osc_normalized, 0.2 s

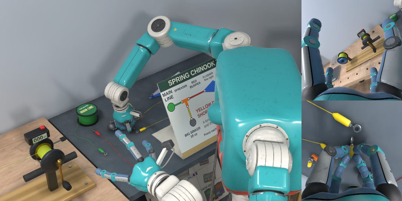R 447 -341 13, -13 -27 -95, 94 28 -21, 9, tips 0 -12 123, 12 0 122, 0 11 122, -12 0 123. L 393 323 431, 66 -75 -7, -74 -67 5, 126, tips 0 73 123, 73 0 123, 0 -73 123, -73 0 123. Base. Camera 278 1261 1258, 4 -82 -57, -100 -3 -3

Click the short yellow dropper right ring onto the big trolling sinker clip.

[0.001, -0.003, 0.002, 0.008, -0.017, 0.002, 1.00, 0.000, 0.006, -0.006, -0.019, 0.006, -0.012, 0.000, -0.019, -0.012, 0.013, 0.006, -0.013, 0.000, 0.000, 0.000, 0.000, 0.000, 0.000, -1.00, 0.000, 0.000, 0.000, 0.000, 0.000, 0.000, 0.000, 0.000, 0.000, 0.000, 0.000, 0.000, 0.000, 0.000, 0.000]
